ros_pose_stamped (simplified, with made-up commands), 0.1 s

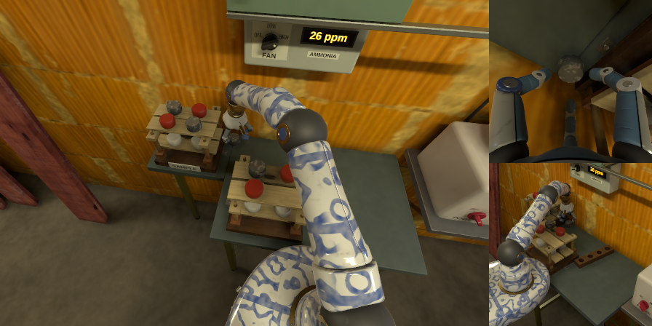R 605 409 863, 20 16 -97, -24 96 11, 66, tips 0 -41 147, 36 21 147, -36 21 146. Base. Head 18 55. Camera 9 173 1556, 55 17 -82, 30 -95 0
pose: {position: {x: 0.6046, y: 0.4090, z: 0.8632}, orientation: {x: -0.116, y: 0.985, z: 0.068, w: 0.108}}
gripper: {position: 0.0665}
thumb: {thumb_x: 0.0000, thumb_y: -0.0413, thumb_z: 0.1466}
index: {index_x: 0.0356, index_y: 0.0206, index_z: 0.1466}
middle: {middle_x: -0.0358, middle_y: 0.0207, middle_z: 0.1465}
base: {forward: 0.0000, left: 0.0000, turn_left: 0.000}
head: {pan: 0.308, tilt: 0.960}

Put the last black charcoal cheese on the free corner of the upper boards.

pose: {position: {x: 0.6046, y: 0.4091, z: 0.8574}, orientation: {x: -0.116, y: 0.985, z: 0.068, w: 0.108}}
gripper: {position: 0.0644}
thumb: {thumb_x: 0.0000, thumb_y: -0.0389, thumb_z: 0.1466}
index: {index_x: 0.0337, index_y: 0.0197, index_z: 0.1466}
middle: {middle_x: -0.0339, middle_y: 0.0198, middle_z: 0.1465}
